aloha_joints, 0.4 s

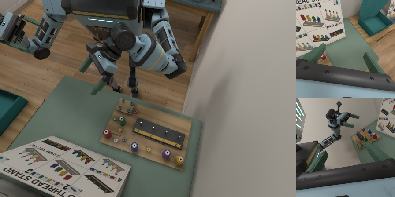R joints 55 33 27 131 -65 87 5, 381 -245 315, 26 96 -11, 89 -28 -36, 110. L joints 104 25 -42 110 -112 86 15, 554 33 298, 48 -61 -63, -81 -59 -4, 110. Torso joints 355. Base. Camera 860 259 778, -47 1 -88, -9 99 6
[1.818, 0.429, -0.729, 1.917, -1.954, 1.497, 0.269, 1.00, 0.964, 0.580, 0.472, 2.281, -1.128, 1.524, 0.088, 1.00, 0.355, 0.000, 0.000, 0.000]

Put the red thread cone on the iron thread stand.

[1.836, 0.538, -0.945, 1.924, -2.037, 1.617, 0.658, 1.00, 0.956, 0.577, 0.473, 2.281, -1.129, 1.526, 0.083, 1.00, 0.358, 0.000, 0.000, 0.000]
